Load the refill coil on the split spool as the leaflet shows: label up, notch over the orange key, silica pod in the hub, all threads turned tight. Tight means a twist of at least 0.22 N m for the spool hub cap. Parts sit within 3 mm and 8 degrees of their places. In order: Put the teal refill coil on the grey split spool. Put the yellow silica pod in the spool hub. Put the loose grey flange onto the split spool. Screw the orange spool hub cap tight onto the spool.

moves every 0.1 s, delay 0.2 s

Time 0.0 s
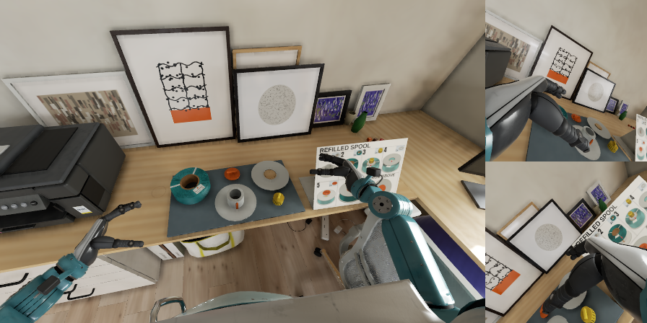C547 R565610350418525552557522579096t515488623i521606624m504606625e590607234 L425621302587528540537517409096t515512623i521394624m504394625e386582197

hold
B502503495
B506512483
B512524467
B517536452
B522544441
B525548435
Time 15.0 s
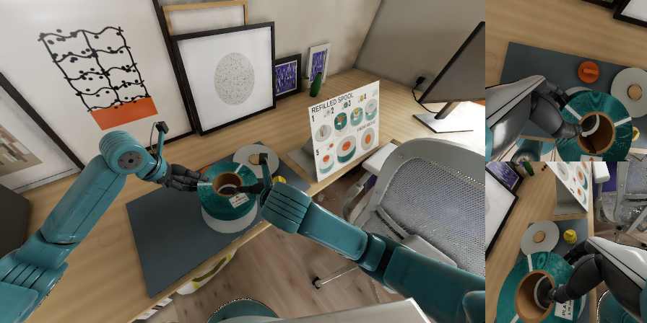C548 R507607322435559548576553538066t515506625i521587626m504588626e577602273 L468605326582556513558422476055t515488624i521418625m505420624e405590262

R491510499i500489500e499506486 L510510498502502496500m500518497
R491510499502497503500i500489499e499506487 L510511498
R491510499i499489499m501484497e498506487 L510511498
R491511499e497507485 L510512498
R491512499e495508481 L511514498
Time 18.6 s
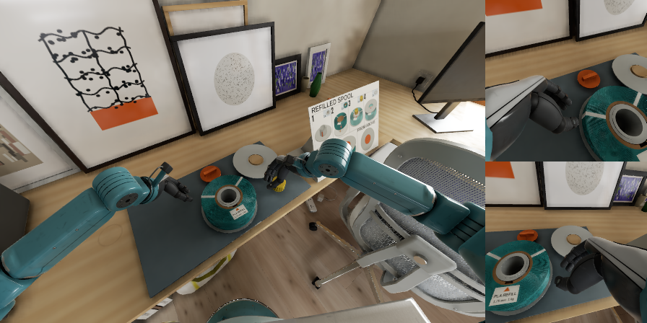C547 R523614334455586477483517597021t516531623i521566625m505568624e609578280 L456619324558581504550468419028t515475624i521432625m504432625e391587249

R509501512513463493500 L494496498509512510500
R510500511514463497500 L495496498509512509500
R510501511514462500500 L495496498508511508500
R511501511514462503500 L496497498506509507500
R511501511514463504500 L497498499504506505500
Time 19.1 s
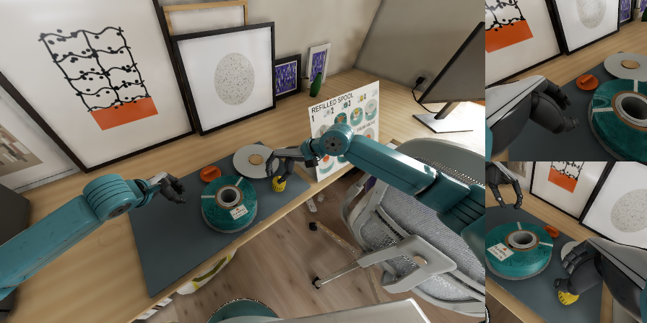C547 R529615341479595478426500568027t515526624i521568625m505568625e608573285 L452617323545589507535490407028t515475624i521432625m504432625e386584246

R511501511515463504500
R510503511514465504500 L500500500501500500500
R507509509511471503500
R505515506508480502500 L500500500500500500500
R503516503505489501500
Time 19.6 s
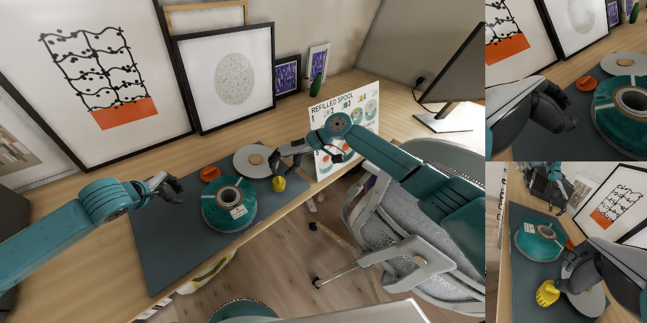C547 R534617347482598489402484510027t515525624i521568625m505568625e600574291 L451617323541591509530495405028t515475624i521432625m504432625e385583245

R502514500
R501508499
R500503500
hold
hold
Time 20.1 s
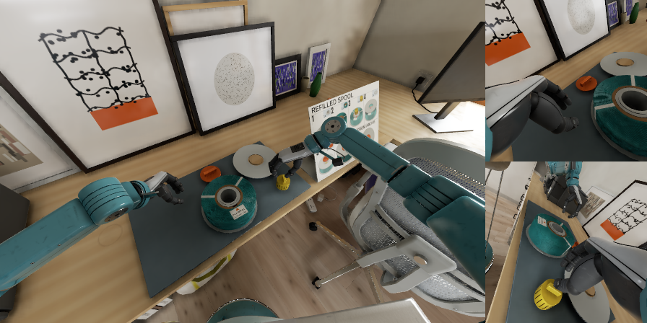C547 R535623348482598492402482500027t515525624i521568625m505568625e598576291 L451617323541591509530495405028t515475624i521432625m504432625e385583245

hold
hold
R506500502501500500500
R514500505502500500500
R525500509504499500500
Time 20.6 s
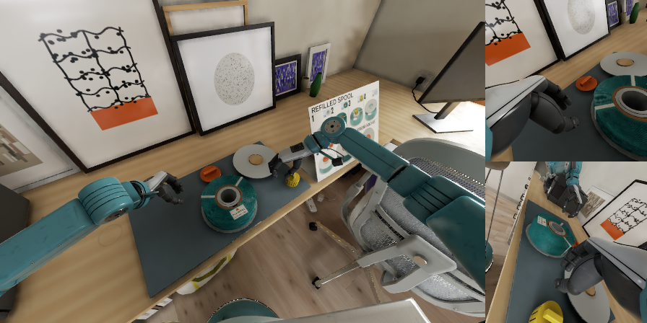C547 R536623348482598492402482500027t515525624i521568625m505568625e598576291 L451617323541591509530495405028t515475624i521432625m504432625e385583245

R532500511505499500500
R528499510505499500500
R520500507503499500500
R510500504
hold
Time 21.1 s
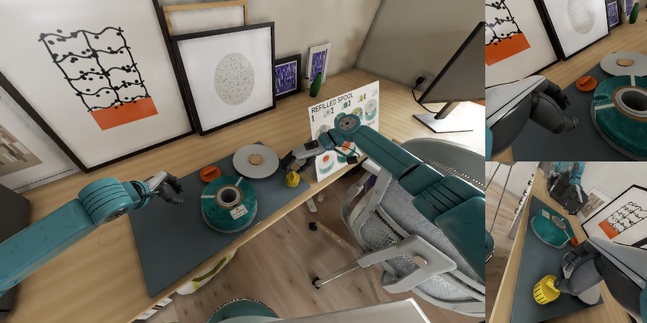C547 R549622353482598499402482497027t515525624i521568625m505568625e601574290 L451617323541591509530495405028t515475624i521432625m504432625e385583245

hold
R500508500501503499500t500503500i500498500m500498500
R500516500501505499500t500505500i500496500m500495500
R500518499500504500500i500496500
R500513500t500504500i500495500m500495500
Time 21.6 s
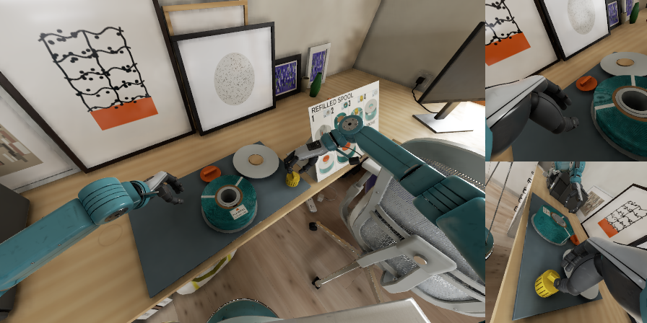C547 R550626353483599500401483500023t515528624i521567625m505566625e601575289 L451617323541591509530495405028t515475624i521432625m504432625e385583245

R500507500t500504500i500495500m500495500
R500503500i500495500m500495500
Rt500504500i500495500m500495500
Rt500504500i500495500m500495500
Rt500504500i500495500m499500500
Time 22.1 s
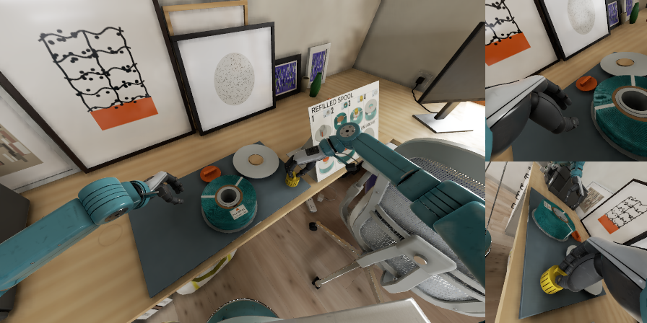C547 R550629353483598500402483502011t515533624i521559625m505559626e600576289 L451617323541591509530495405028t515475624i521432625m504432625e385583246

Rt499500500i500498500m500499500
Rt501506498i500496498m500497498
Rt501513495i499492496m500494497
Rt502518493i499489495m500493496
R500499500t502516494m500493497
R500495500
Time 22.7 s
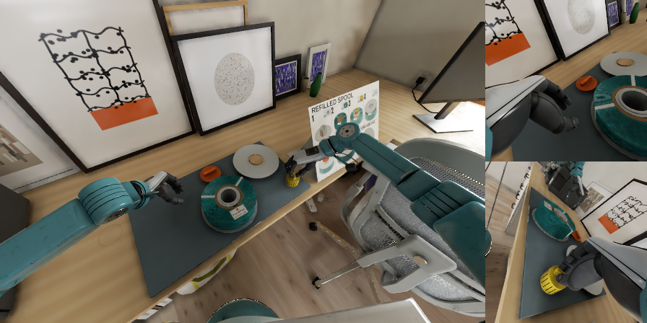C547 R550629353483599500402483502005t515537624i521557625m504557625e600576289 L451617323541591509530495405028t515475624i521432625m504432625e385583245

R499486500500501500500i500489496
R496476499500503500500e512490497
R493468497500506500500
R490462495500509500500
R484464493500512500500
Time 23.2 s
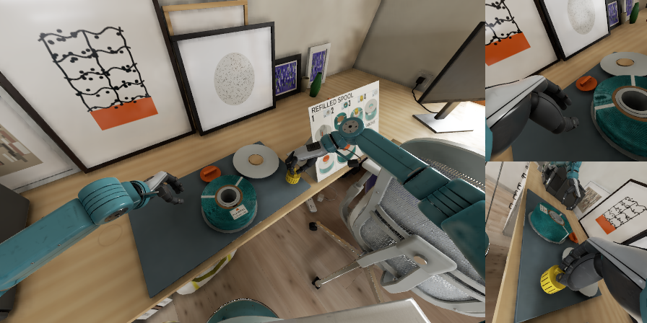C547 R548621352483599501402483506005t516536624i522556625m504557625e605573288 L451617323541591509530495405028t515475624i521432625m504432625e385583245

R475472489500515501500
R465484485500518501500
R457493482500520500500
R452498479500521500500
R450500478500521501500
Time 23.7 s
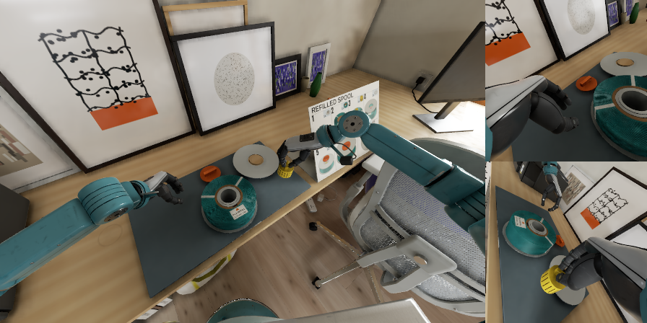C547 R534608346485599506407484534005t516536624i522556625m504556625e610571284 L451617323541591509530495405028t515475624i521432625m504432625e385583245

R449500478500522501500
R450500479500523501500
R450499480500524501500
R451499481500524501500
R454500482500521501500
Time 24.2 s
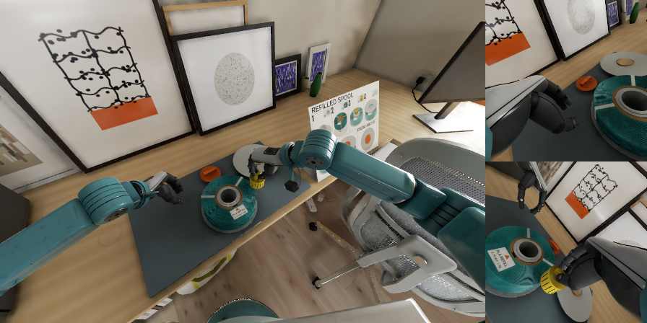C547 R507609335488599511428483567005t516536624i522556625m504556625e597582287 L451617323541591509530495405028t515475624i521432625m504432625e385583245

R460502484501517500500
R470503487501511500500
R482504492500505500500t500516494m501495498
R492503496
R497502499
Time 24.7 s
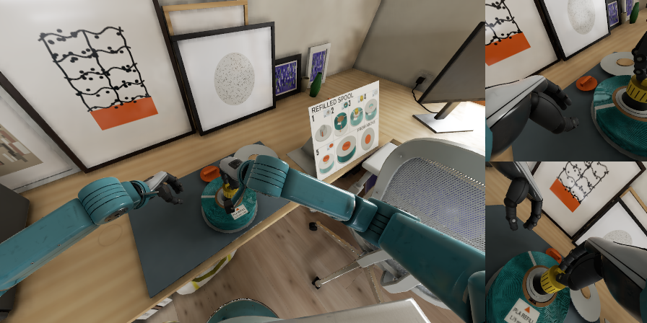C547 R489609328490598515448483583005t516536624i522556625m504557625e575592289 L452617323541591509530495405028t515475624i521432625m504432625e386583246

hold
hold
hold
R500501500500500499500
R500503499
R500506499500500499500
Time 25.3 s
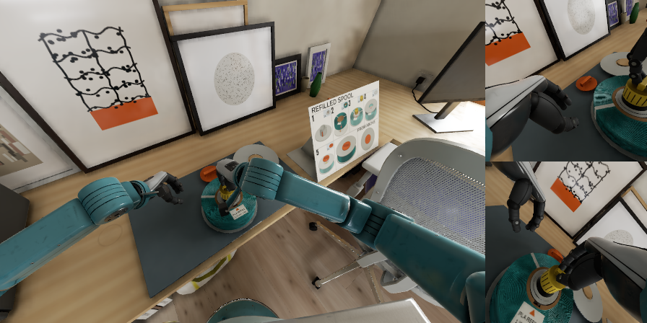C547 R488610327491599514447483583005t515536624i522556625m505557625e574592289 L451617323541591509530495405028t515475624i521432625m504432625e385583245

R501509499500500499500
R501511500
R500512500
R500514500
R500516500
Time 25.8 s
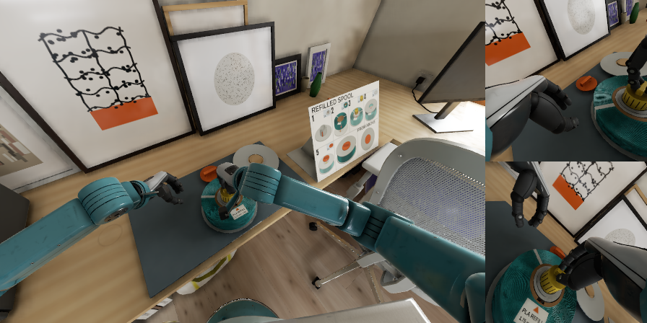C547 R489615327492599514447484583005t515536624i522556625m505557625e574593287 L451617323541591509530495405028t515475624i521432625m504432625e385583245

R500518500
R500519500e503503495
R500516500e503502496
R501513500e502502497
R500509500
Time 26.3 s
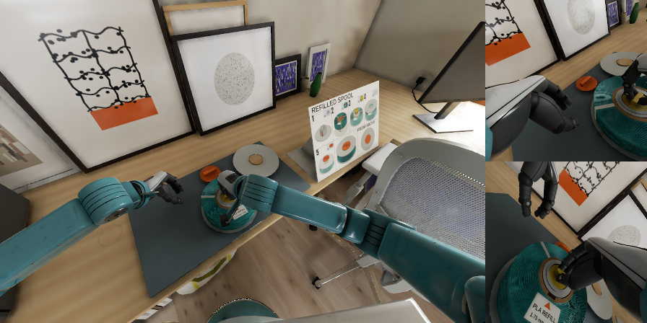C547 R489624327492599514447484583005t515536624i522556625m505557625e576595284 L451617323541591509530495405028t515475624i521432625m504432625e385583245

R500506500
Rt502516494
hold
hold
R500501500t501508497i499495498m500497499
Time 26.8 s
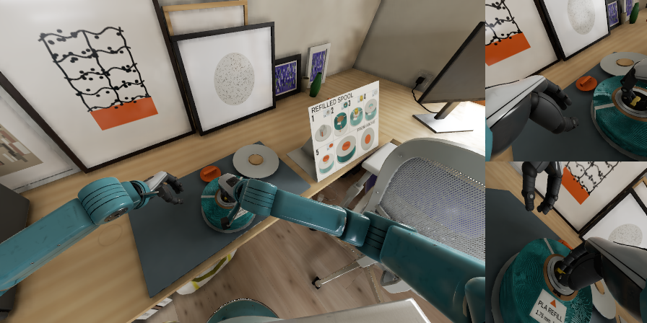C547 R489626327492599515447483583005t515536624i522556625m505557625e576596284 L451617323541591509530495405028t515475624i521432625m504432625e385583246

R500499500t499500500i500499500m500501500
R500494500t500499500i500501500
R500489500t500499500i500502500m500502500
R500485500t500499500i500502500m500502500
R500483500500501500500t500498500i500503500m500503500
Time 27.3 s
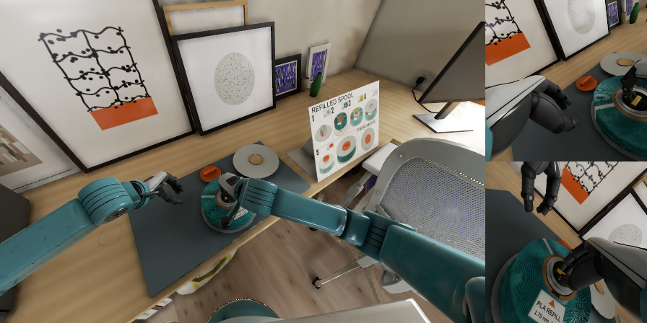C548 R489624327492599514447484583009t515534624i522557625m505558625e576595284 L451617323541591509530495405028t515475624i521432625m504432625e385583245

R503478504499504501500t500492500i500509500m500509500
R507476509497508503500i500509500 L500500501
R516484520494516507500t500494500 L504500507
R524495529491525510500m500503500 L509500514
R529502535489530512500e503502496 L517500525e517505524
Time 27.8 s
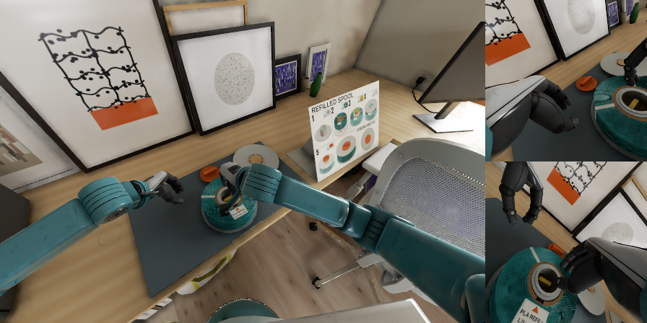C547 R492614331489599511459485590025t515527624i522567625m505567625e575594287 L452617324541591509530495405028t515475624i521432625m504432625e386583247

R530504536489532513500i499501500e501502497 L522500534
R531505537489532513500 L525499539
R531505537489532513500 L526499540
R531505536489532512500 L526499540
R530505535489532512500 L526499540
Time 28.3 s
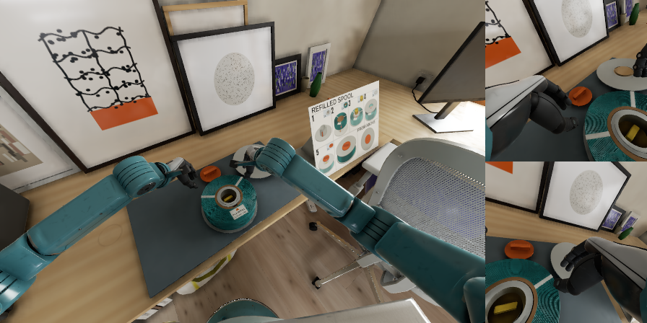C547 R505615348471596503510500599027t515526624i521568625m505569625e575595285 L462617339541591508530495405028t515475624i521432625m504432625e396586259

R530505535489532513500 L526500540
R530504536490532513500 L526500540
R530504536490532512500 L525499540
R530505535489532512500e489486516 L525500539
R529506533489530512500e492483518 L522504535
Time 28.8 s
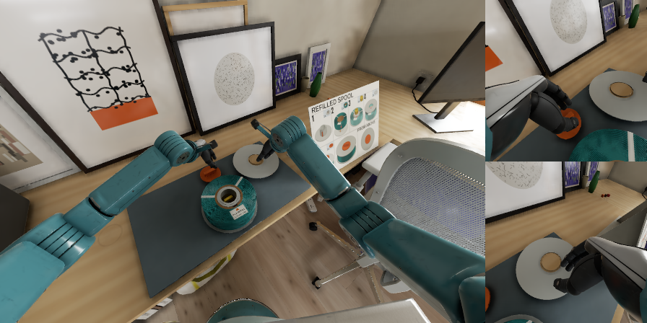C547 R520617367452587506560528575028t515526624i521568625m505569625e570594288 L475617360541591508530495405028t515475624i521432625m504432625e414584275

R530507530491528511500e496481518 L518510528
R529513523494520507500 L511520517
R528518515497511504500 L505527508
R522517508499505502500 L501527502
R515512504 L499519500
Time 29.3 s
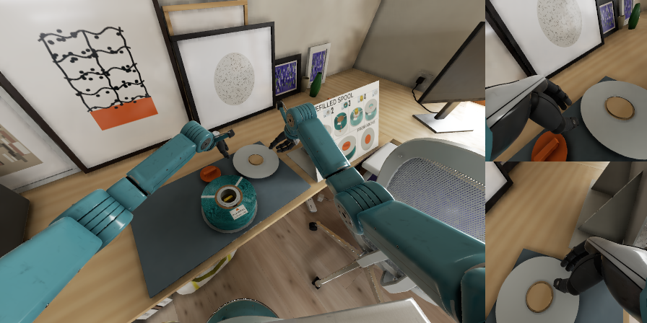C547 R537623383441579517579551535028t515526624i521568625m505569625e567585296 L485624374541591508530495405028t515475624i521432625m504432625e433579285

R507507501 L499509499
hold
L500500500
hold
hold
R500506500 L501507501
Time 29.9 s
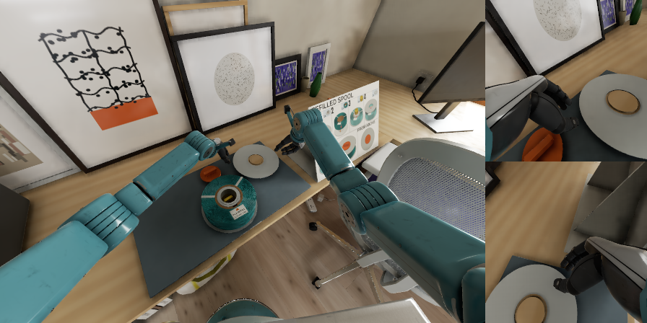C547 R541627384441579518579551534028t515526624i521568625m505569625e568585296 L484629374541591508530495405028t515475624i521432625m504432625e434580284

R499513500 L502515501
R498518499 L503521500
R496518499 L504521500
R493512499 L507514501
R492504499 L509505502
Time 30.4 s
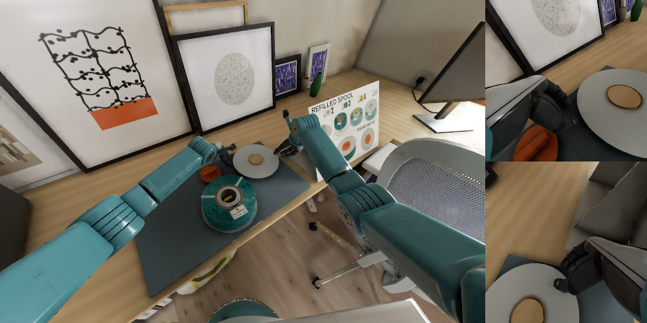C547 R540633384441579518579551534028t515526624i521568625m505569625e567587295 L486636375541591508530495405028t515475624i521432625m504432625e438581283

R493500498 L509501502e506494504
R494500498 L506501501e503494504
L504501501e502497502
Lm499498501e502499501
Ri500498500m499499500
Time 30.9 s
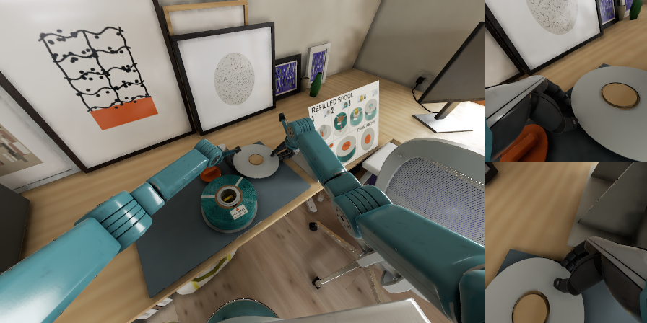C547 R537634383441579519579551534029t515526624i521570625m505569625e565587295 L488637375541591509531495405028t515475624i521431625m504433625e441580285

Rm499498500
Li501501500
R498499500i501497500 L502499499t502500501m500497501
R498495500 L502495499
R497486500i500496499m500497499 L502486500
R497475500 L502474500
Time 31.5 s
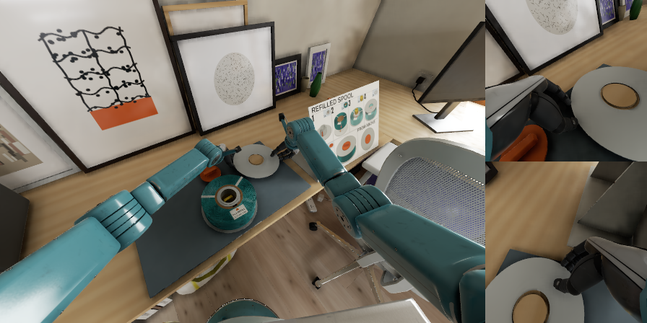C547 R537634383441579518579551533029t515525624i521570626m504570626e565587295 L489637375541591509531495405029t515475624i521432625m504432625e441579285

R496468496m501496499 L500467496m500501500
R493465490i500497500m501496499 L498465490
R488471480e505504495 L492471480
R482482468 L486481468
R477492458m500496498 L481491458e457515478
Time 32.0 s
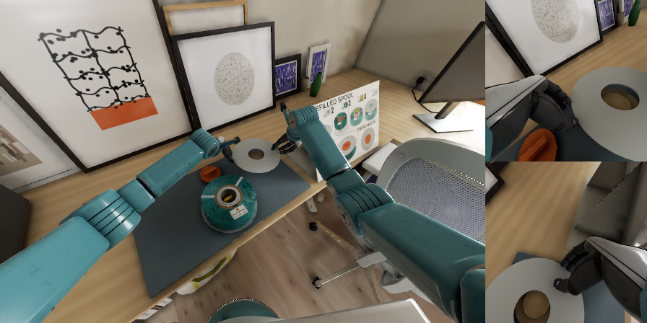C548 R536620380442579519579551533028t515525624i522568626m504570626e567587294 L487623373541591509531495405029t515475625i521432625m504431626e431579284

R474497453 L478497452t502500499e456515474
R473499451i499498499m500496499e502519478 L477499450e458513470
R472500450e505515480 L477499450e460510468
R473500449e501514481 L477500450e462507467
R473500449e497514481 L477500450e464504465
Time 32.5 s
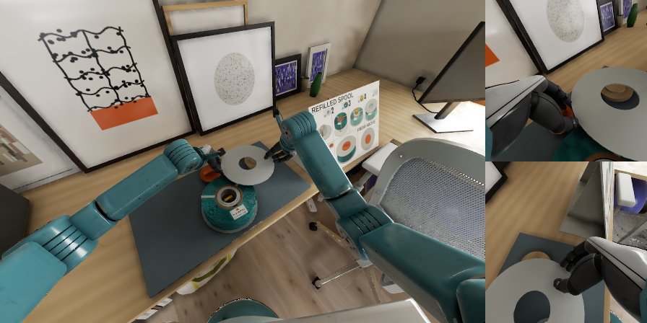C548 R525617358442579519580551533027t515525624i521568625m504568625e569597283 L476620350541591509531496405028t515475624i521432625m504431626e409586270

R474501453e500510485 L478500453e467501466
R477503458i500499500e500508488 L481502458e472499469
R483504468m501496499 L487504468
R489504481 L492504481t502500501
R493503491 L497502491
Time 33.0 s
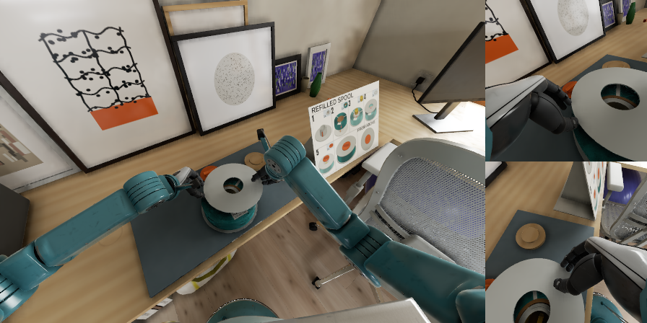C547 R514617336442579519580551533027t515525624i521568625m504568625e569602277 L465621328541591509531496405029t515475624i521432625m504431626e395587256

R496502496
Li500501500
Rm500496499 L502499499
hold
Rm499496499
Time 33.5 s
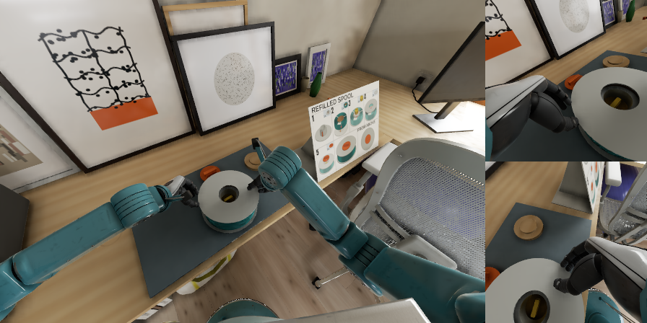C547 R511618331442579519579551533027t515525624i521568625m505568625e568604274 L463622323541591509531495405029t515475625i521432626m504431626e392587251

R497501499500499500500 L501501500
R496502499 L500503499501500499500
R496504499 L500505499
R497506499501500500500i501499500 L501506499
R498506499 L502506500
R498504500 L502504500i501501500
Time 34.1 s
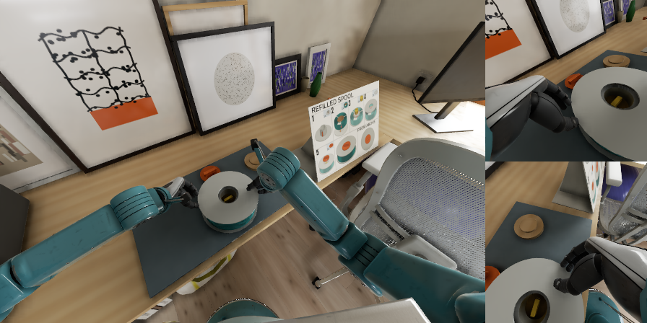C547 R511620330442579519580550534027t515525624i521568625m504568625e568604273 L462624323541591509531496405029t515475625i521432626m504431626e392588250

R498502500 Lt502499500
Rm501496499
Ri499500499 L502500500t502499499
hold
Ri499500500 Li500501499
R500500500t500497500i500504500m500500499 L500500500t501504500i500498500m500497500
R503499500i500504501 L497500499i500497500
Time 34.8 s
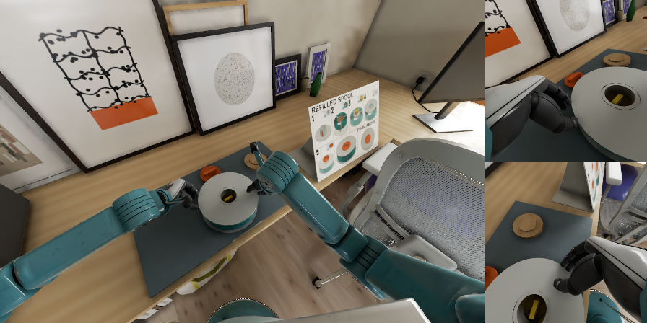C547 R511621330442579519580550534027t515525624i521568625m504568625e569604273 L462625323541591509531496405028t515474624i521432625m504431626e392588249

R506499501m500501500 L493499499t501504500i500497500
R509499502m500502500 L491499499
R509496502m500503501 L491496499t499500501
R506489501500499500500i500499500 L493489499
R503486500504495501500 L497483507499499502500t499499500
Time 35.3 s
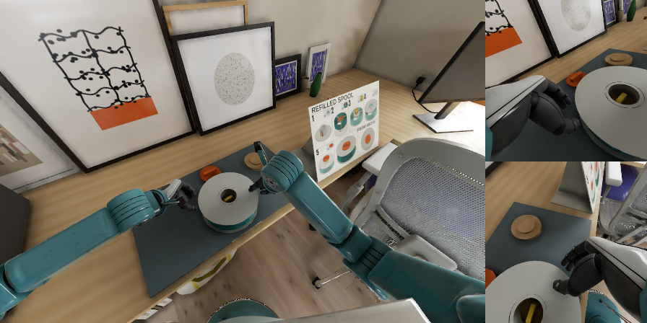C547 R514620331442579519580550534033t515523624i521572626m504570625e571604272 L459625322542590509530496405035t516479624i521429625m504428626e389586248

R501488499510488501500 L503481521498496506500
R500493498517481502500e534498488 L509484534497494510500
R499499497522476503500e545496480 L513488543495492513500e538495552
R498502495524473504500 L514493547495491514500e545490554
R496503495525472504500 L515497549495491515500
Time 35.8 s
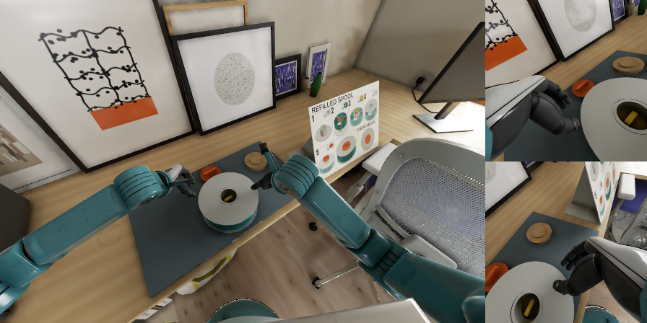C547 R514616330435573521566541563033t515523624i521571626m504571625e583603269 L461617335530595508539495408034t515478624i521428625m504428626e399585263

R496503496526472504500 L515503549495491515500
R496503496526472504500 L515507549495491515500
R497503496526471504500 L512513541496492513500
R497503496525471504500 L507519527498494509500
R497503497522475504500 L503523514
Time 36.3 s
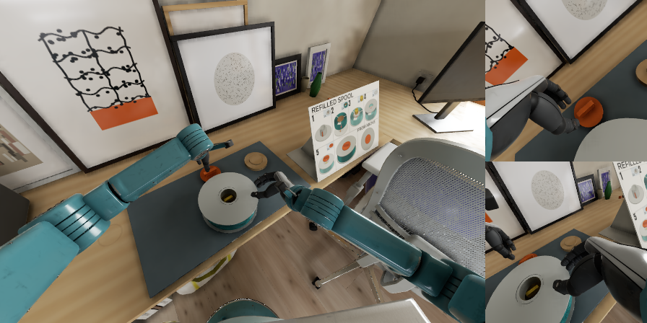C548 R511616328422561514522506597033t515523624i521571626m504571625e605596258 L467619359504600500553498415034t515478624i521428625m504428626e427576285

R497502497518481503500 L501521505
R499501499512487502500 L500516501501500500500
R500501500
hold
hold
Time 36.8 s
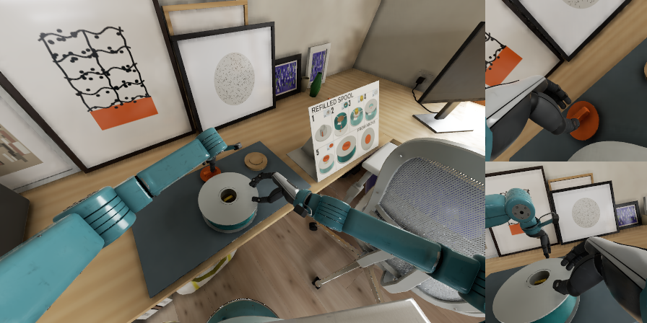C547 R510617326416555505492479597033t515523624i521571626m504571625e612589259 L468627363500600500556500417034t515478624i521428625m504428626e434577286

R500500500
L500502500t500498500i500502500m500504499
L499509500500496500500t500496500i500504500m500506499
L499516500500493500500i500504500m500505500
L500517500500494500500t500496500i500504500m500504500
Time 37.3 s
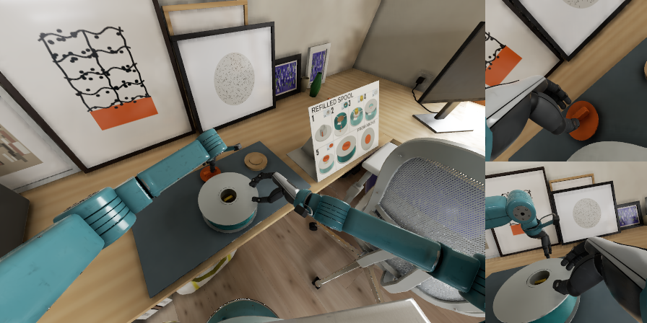C547 R510617326416554505492479598033t515523624i521571626m504571625e612589259 L467629363500600500557500418030t515476624i521430625m504431625e434578285

L500512500t500497500i500504500m500504500
L500507500t500497500i500504500m500505500
Lt500497500i500504500m500505500
L500501500t500496500i500504500m500505500
Li500504500m500505500
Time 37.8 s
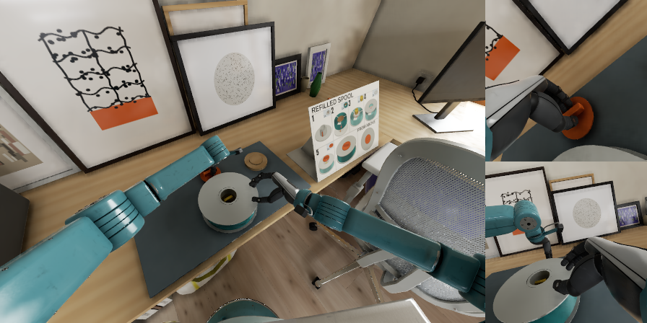C547 R510617326416554505492480598033t515523624i521571626m504571625e612589259 L467635363500600500562500421019t516471624i521436625m504439625e438579285

Lt500496500i500504500m500505500
Lt499501500i500505500m501500500
Li500505500m500499500
Li500503500
Lt501483495i499508497m500506498
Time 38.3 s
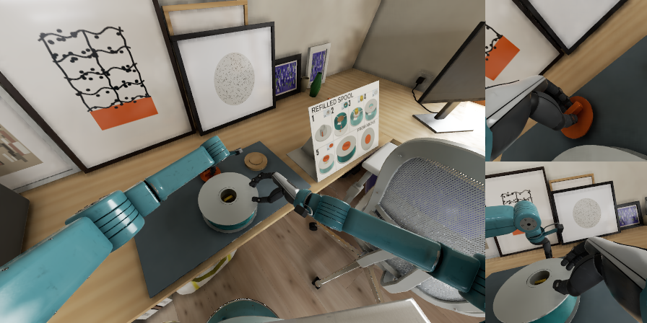C547 R510617326416554505492480598033t515523624i521571626m504571625e611589259 L467635363500600500561500421013t515470624i521442626m504442625e438579285

R500501500 L500498500t504468487i499516492m501512495
R500503500 L500495500t506459479i498523487m501515493
R500505500 L500486500500501500500t506461480i498524487e494494503
R500507500 L500476500m500515492e491490505
R500508499 L501467499500502500500
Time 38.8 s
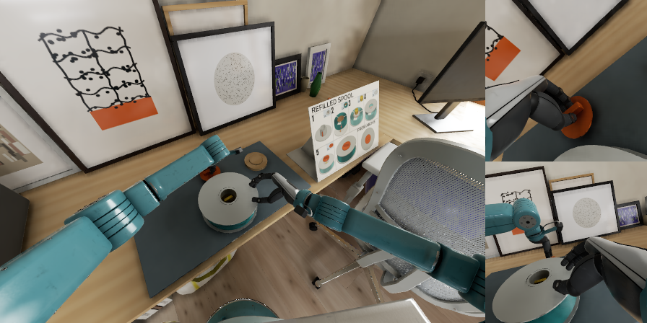C548 R510618326416555505492480598033t515523624i521571626m504571625e611590259 L467632363500600500561500421008t515466623i522444625m504443625e436578285

R500508500 L501462497500503500500
R500506500 L505464491500504500500
R500506500 L512474482499505500500
R500506500 L519485471499507500500
R500506500 L524494462500508500500
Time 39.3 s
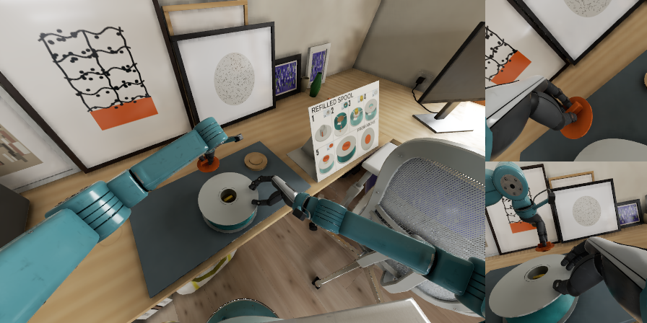C547 R510622326416554505492479598033t516523624i521571626m504571625e610591258 L470615359500600500556500417007t516466624i520444625m501445624e431575287

R500506500 L527499456500509500500e495512492
L529501455499511500500e498510493
R500506500t496498501m499500500 L527502458499510501500e501510493
Rt495498501 L523504463499508500500e504511494
L517505472499505500500t504461480m504512494
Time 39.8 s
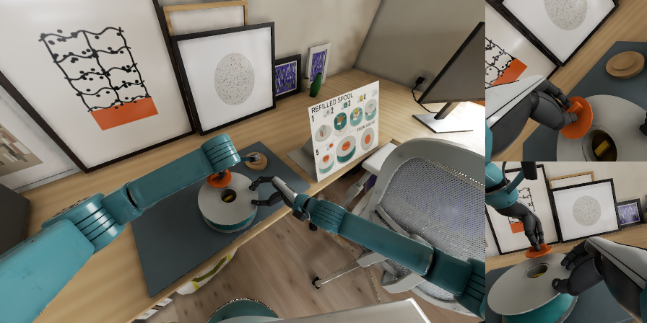C547 R510623327416554505492479597032t518524624i521571626m505571625e610592258 L483614337500600501541501409007t516466624i520444625m501445624e429580283

Rt494497500 L511505484499503500500
Rt493497500 L506503493
Rt493496500
Rt492496500
Rm499500501
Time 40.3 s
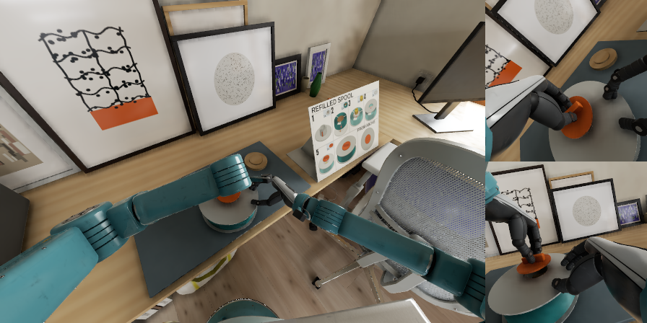C547 R510622327416554505492479597032t518524625i521571626m504571625e610592258 L489615329500600500536500407008t516466624i521444625m504444625e430583281

Rt491496500
Rt491495500
Rt490495500
L500501500
Rt490495499 L500503500
Rt489495499 L500505500
L500506500
L500507500
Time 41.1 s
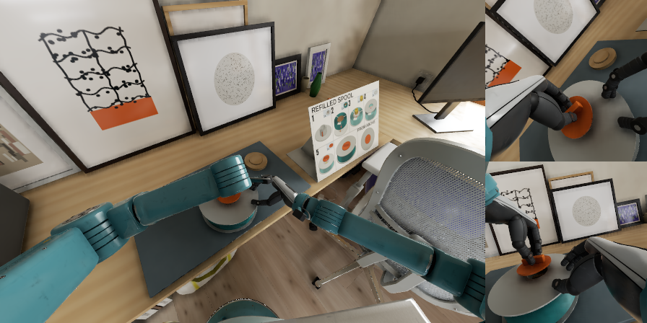C547 R510622327416553505492479597033t517523624i521571626m504571625e610592258 L489616329500600500536500407008t516466624i521444625m504444625e430584281

Rt489495500 L500507501
Rt488495500 L500506501
L500504501
Rt488494500 L500503500500512500500
L501504500500535500500e467492498
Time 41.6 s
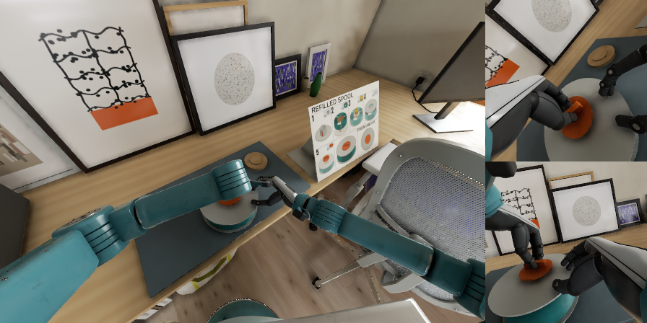C547 R510622327416553505492479597033t516523624i521571626m504571626e610592258 L489619329500600500536500407007t516466624i521444625m504444625e430585280

Rt487494500 L501504500499552500500e453485497
L501504499499558500500t503462480e453481495
Rt487493499m500500499 L501503499500546500500e466484496
L500503500500523499500
hold
